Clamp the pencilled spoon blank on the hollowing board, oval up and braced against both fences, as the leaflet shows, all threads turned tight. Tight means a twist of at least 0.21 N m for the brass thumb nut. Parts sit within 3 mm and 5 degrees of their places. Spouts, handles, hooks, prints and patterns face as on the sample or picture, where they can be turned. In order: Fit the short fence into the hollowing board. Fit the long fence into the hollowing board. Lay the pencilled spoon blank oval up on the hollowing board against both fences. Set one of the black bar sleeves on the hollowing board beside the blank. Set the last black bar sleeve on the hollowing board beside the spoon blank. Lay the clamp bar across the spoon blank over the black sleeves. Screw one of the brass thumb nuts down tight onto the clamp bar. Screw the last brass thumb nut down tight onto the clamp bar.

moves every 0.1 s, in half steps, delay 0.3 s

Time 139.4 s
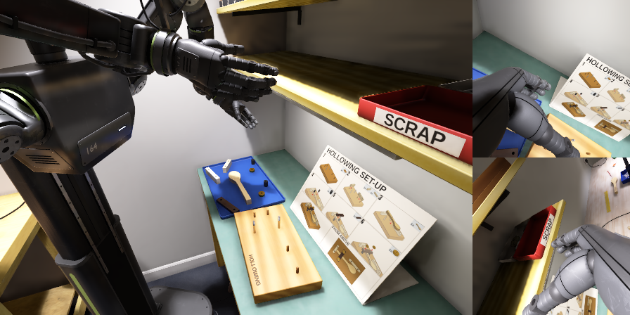C530 R503513345588516544539530413081t513490603i518589604m503590605r489590602l476588586e415481288 L505577447539553425440453435080t513510603i518411604m503410605r489410602l476412586e469477435

B504497482
hold
hold
hold
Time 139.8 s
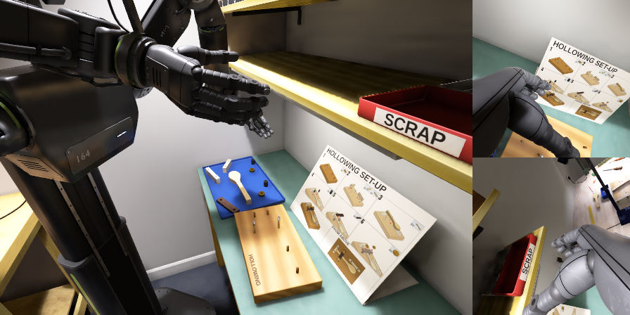C530 R499513329592516535530530409081t513490603i518589604m503590605r489590602l476588586e407481282 L512577430531554422434453442080t513510603i518411604m503411605r489410602l476412586e475477424

hold
hold
hold
hold
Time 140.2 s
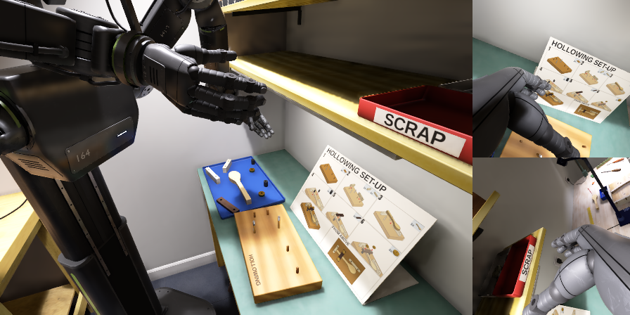C530 R499512330592516535529529409081t513490603i518589604m503590605r489590602l476588586e406481282 L512577431531553421433453442080t513510603i518411604m503410605r489410602l476412586e475477423

hold
hold
hold
hold
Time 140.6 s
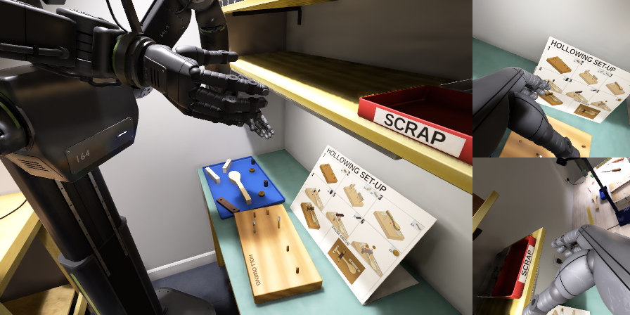C530 R499513329592516535529529409081t513490603i518589604m503590605r489590602l476588586e406481282 L512577430531553421434453442080t513510603i518411604m503410605r489410602l476412586e476477423

hold
hold
Lr500504501
Li501500500m501500500r500524499l501513505
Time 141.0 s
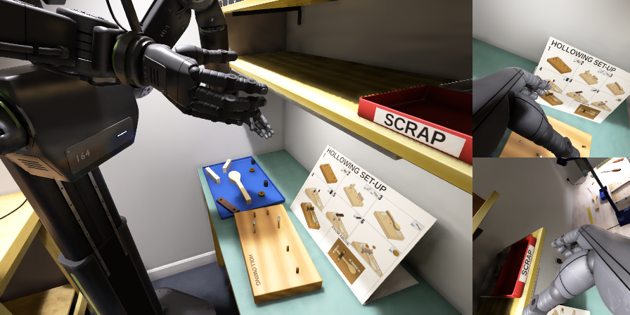C530 R499512329592516535529529409081t513490603i518589604m503590605r489590602l476588586e406481282 L512577431531553421433453442080t513510603i518411604m503410605r489410602l476412586e476477423

Li502500500r501551481l504539502
Lm502500500r502551460l506554481
Lr502530456l504541462
Lr502508470l503517463
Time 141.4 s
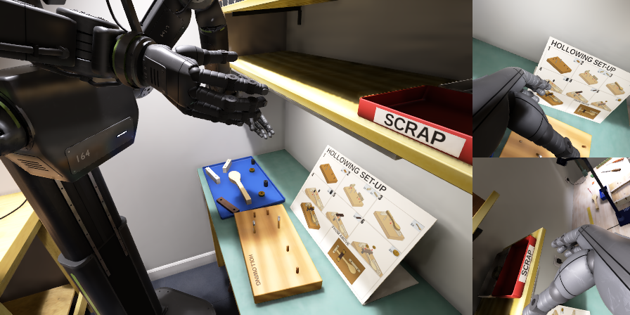C530 R499512329592516535529529409081t513490603i518589604m503590605r489590602l476588586e406481282 L512577430531553421434453442080t513510603i519411604m504411605r489436601l478427591e476477423

hold
Ll500499494
Lr500500499l500500498
L497502503500498500500
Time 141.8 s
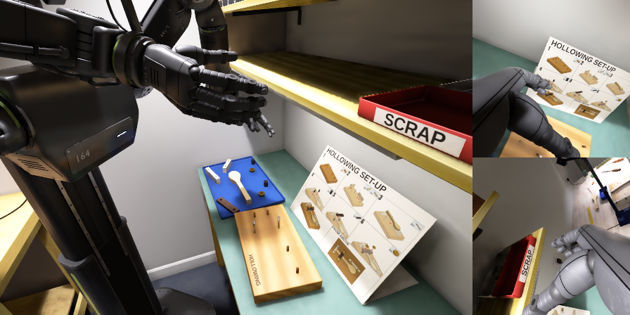C530 R499512329592516535529529409081t513490603i518589604m503590605r489590602l476588586e406481282 L512577430531553421434453442080t513511603i520411604m505411605r492466557l482467552e476477423

L496510510500494504500
L493522520500488506500e516520492
L488534530502482510500e524534484
L484546541503474514500e532546477
L478558552505468517500e539558474
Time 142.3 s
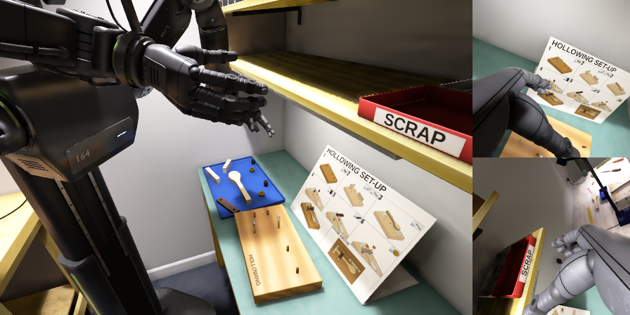C530 R499512329592516535529529409081t513490603i518589604m503590605r489590602l476588586e406481282 L512577431532554422435452441080t513511603i520411604m505411605r492466556l482467550e476478423

L470568566506460519500e545572472
L463574579508454520500e547588471
L454580591511448522500e548602468
L444582604514444520500e546618465
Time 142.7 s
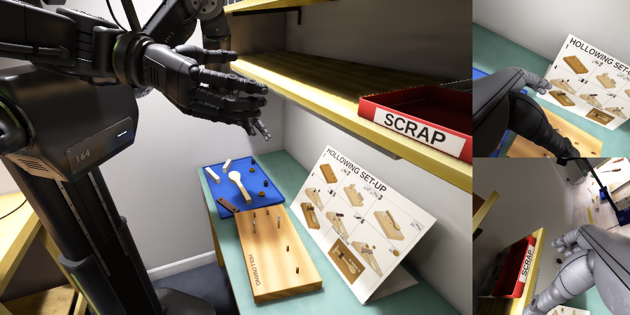C530 R499512329592516535529529409081t513490603i518589604m503590605r489590602l476588586e406481282 L510585438538557427448449432080t513511603i520411604m505411605r492466556l482467550e482486419

L433580615520440518500e541634467
L421574626524438516500e534646467
L409566635529438512500e526660468
Re502502499 L401554640533438508500e511676474
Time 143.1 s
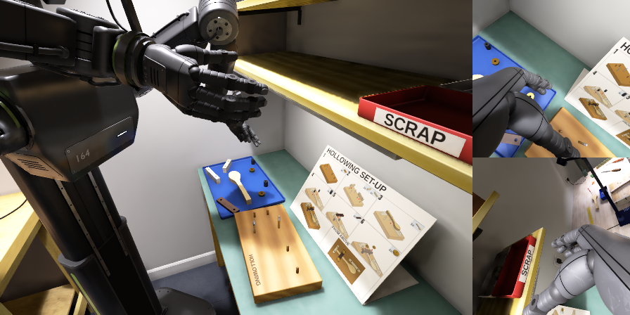C530 R499512329592516535529529409081t513490603i518589604m503590605r489590602l476588586e406481282 L505596450548564440471448420080t513511603i520411604m505411605r492466556l482467550e488498416

L394538645539440502500e495688476
L388520647544444498500e477694481
L388500646548450492500e457698489
L390482640549458487500e437700497
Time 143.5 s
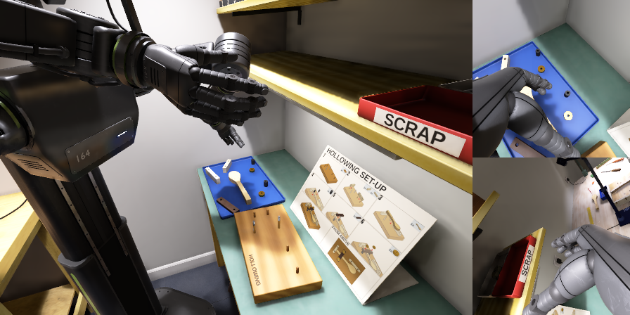C530 R499512329592516535529529409081t513490603i518589604m503590605r489590602l476588586e406481282 L490609475559576472507460408080t513511603i520411604m505411605r492466556l482467550e493530412

L394464630551466482500e413698504
L404446617551476476500e391690513
L421426604548486464500e370680519
L446406586541496447500e349666527
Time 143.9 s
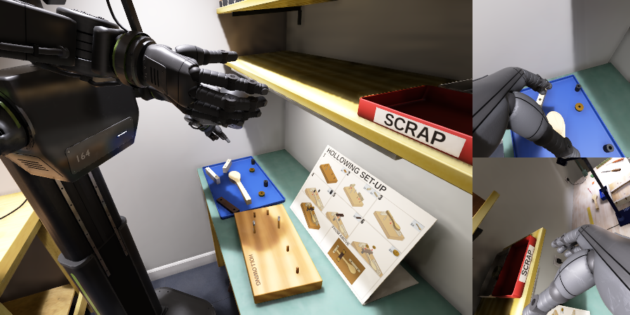C530 R499512329592516535529529409081t513490603i518589604m503590605r489590602l476588586e406481282 L475610496564577503529480406080t513511603i520411604m505411605r492466556l482467550e489553411

L474386560531510425500e332648532
L504370526517528407500e319628537
L523366493504548406500e309604544
L534382465501566426500e303582552
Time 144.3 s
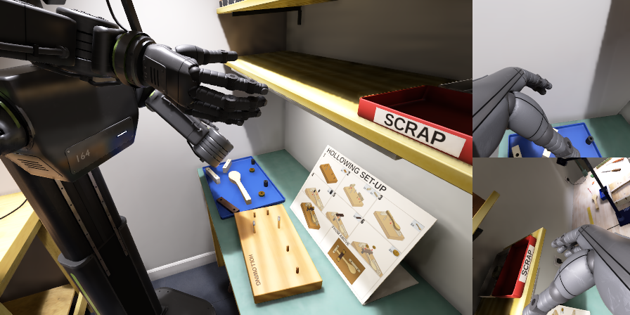C530 R499512329592516535529529409081t513490603i518589604m503590605r489590602l476588586e406481282 L462597515577557529537499407080t513511603i520411604m505411605r492466556l482467550e464589416

L537412451513576469500e303558563
L538452449540578514500e308536576
L534492454571576554500e317516586
L528528463597572578500e326496593
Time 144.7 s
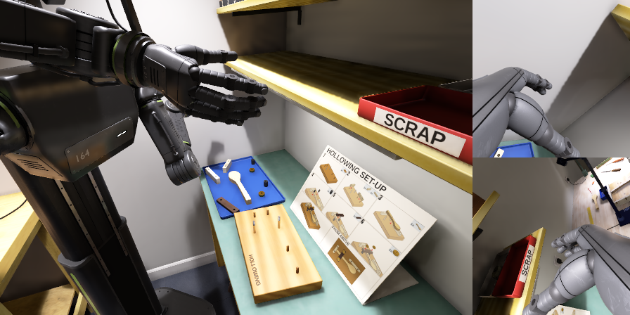C530 R499512329592516535529529409081t513490603i518589604m503590605r489590602l476588586e406481282 L466576515598517510511493401080t513511603i520411604m505411605r492466556l482467550e435603423

L519554471613572589500e337478593
L508572477617574589500e347464591
L496582480614576586500e360450586
L483586483604576579500e372440579
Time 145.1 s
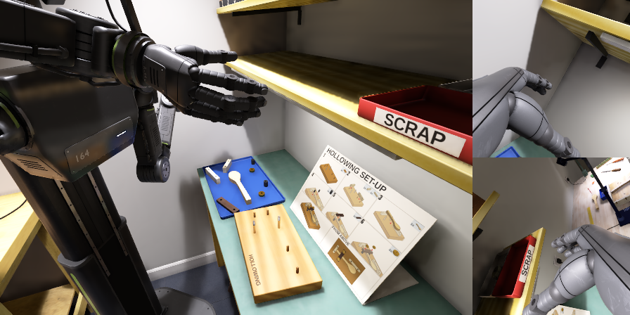C530 R499512329592516535529529409081t513490603i518589604m503590605r489590602l476588586e407481282 L471574507591539483474520406080t513511603i520411604m505411605r492466556l482467550e413606433

L473586485593576573500e384434572
L463582487582574566500e398432564
L457576489573570559500e413430556
L453570491561566551500e426434547
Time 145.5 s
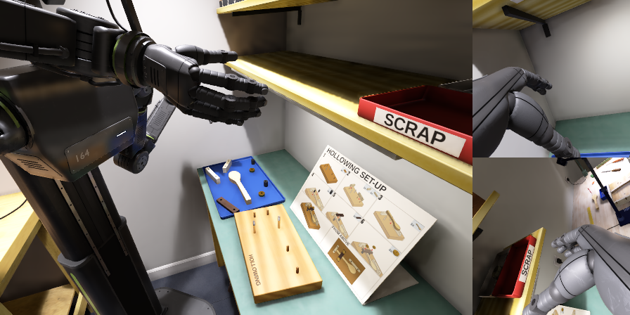C530 R499512329592516535529529409081t513490603i518589604m503590605r489590602l476588586e407481282 L470589504550586495422542454080t513511603i520411604m505411605r492466556l482467550e386597449

L454560492550558545500e437438542
L457552494539552538500e449444535
L462542496530542531500e460452529
L468532495522534523500e470460523
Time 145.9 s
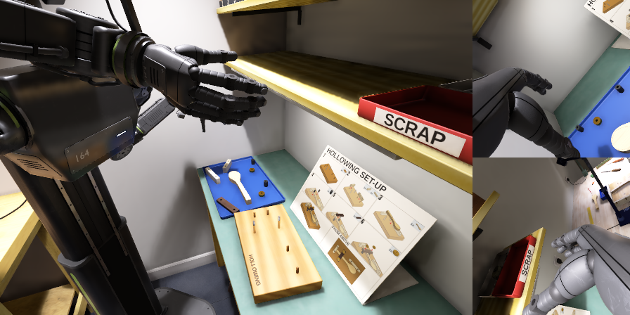C530 R499512329592516535529529409081t513490603i518589604m503590605r489590602l476588586e407481282 L464600503525596516403526496080t513511603i520411604m505411605r492466556l482467550e376589455

L475522497515524516500
L484512498508514510500
hold
hold
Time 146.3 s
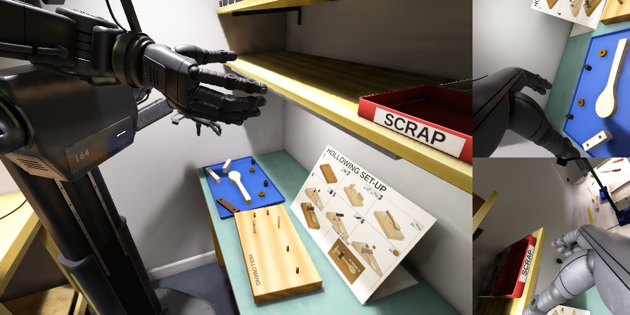C530 R499512330592516535529529409081t513490603i518589604m503590605r489590602l476588586e407481282 L457608503512594531403504526080t513511603i520411604m505411605r492466556l482467550e368580461

L498500501
hold
hold
L506518510t500495501i500508501m500505500
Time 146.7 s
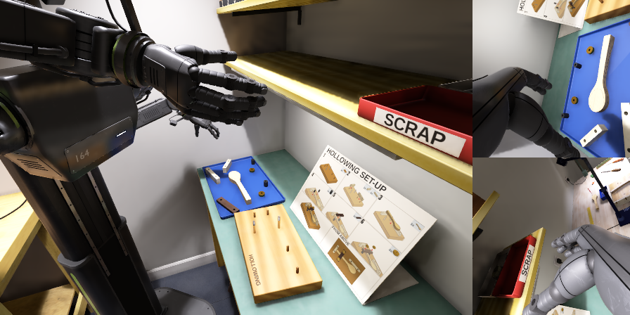C530 R499512329592516535529529409081t513490603i518589604m503590605r489590602l476588586e407481282 L456609502510594532405500530080t513511603i520411604m505411605r492466556l482467550e367579461

L513536521t500490501i500513501m500511500
L522558534499500498500t500489501i500514501m500512500
L528574545499502496500t500487500i500511500m500512500
L532588554t500489500i500504500m500511500
L536600559497500497500t500495500i500504500m500505500
L537606561499500498500t500498500i501500500m500501500
